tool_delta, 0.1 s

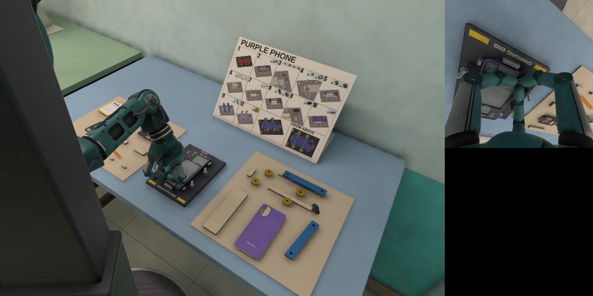R -124 696 612, -5 100 5, -82 -7 57, 10, tips 0 -14 136, 11 6 136, -12 7 136. Base. Camera 719, 4 68 73, 100 -6 0

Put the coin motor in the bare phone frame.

R500500500500500500502t500499500i501501500m500500500 B500500500
